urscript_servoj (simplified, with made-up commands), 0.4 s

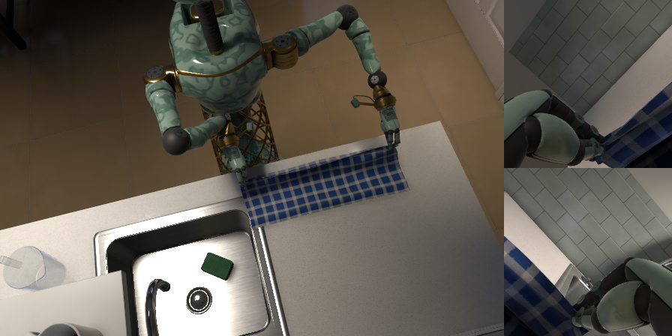R joints 102 -2 50 136 27 110 -35, 356 -14 988, 52 3 -86, 85 4 52, 0, tips 12 34 105, 18 41 105, 3 40 106. L joints 95 117 62 108 -44 -2 -57, 356 444 988, 52 4 -86, -85 -6 -52, 0, tips 13 -36 105, 18 -42 105, 4 -36 104. Torso joints 749. Camera 874 36 2182, -42 -1 -91, 21 97 -11
right: servoj([1.7850, -0.0422, 0.8800, 2.3682, 0.4659, 1.9150, -0.6076])
right: rq_move(255)
right: set_thumb([0.012, 0.034, 0.105])
right: set_index([0.018, 0.041, 0.105])
right: set_middle([0.003, 0.040, 0.106])
left: servoj([1.6664, 2.0359, 1.0908, 1.8904, -0.7695, -0.0392, -0.9907])
left: rq_move(255)
left: set_thumb([0.013, -0.036, 0.105])
left: set_index([0.018, -0.042, 0.105])
left: set_middle([0.004, -0.036, 0.104])
set_torso([0.749])

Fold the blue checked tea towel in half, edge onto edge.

right: servoj([1.7197, -0.1591, 0.7673, 2.3279, 0.5075, 1.8657, -0.4558])
right: set_thumb([0.016, 0.067, 0.088])
right: set_index([0.015, 0.021, 0.094])
right: set_middle([0.005, 0.028, 0.099])
left: servoj([1.7823, 2.0654, 0.9139, 1.8354, -0.7940, -0.0981, -1.0569])
left: set_thumb([0.016, -0.066, 0.088])
left: set_index([0.015, -0.022, 0.095])
left: set_middle([0.005, -0.028, 0.099])
